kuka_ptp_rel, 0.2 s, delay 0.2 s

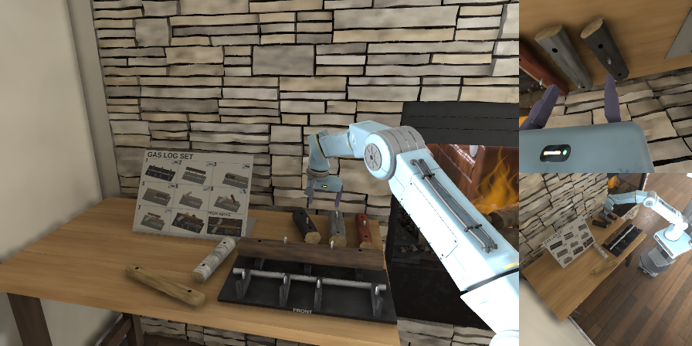R joints 35 54 -6 55 -12 69 5, 621 -435 156, 18 -12 -98, 90 42 11, 72. Torso joints 488. Base. Camera 189 520 615, 52 -78 -33, -84 -55 -2

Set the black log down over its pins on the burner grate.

PTP_REL {A1 -1.49, A2 2.44, A3 -0.11, A4 -1.54, A5 -1.08, A6 -5.73, A7 -1.03}
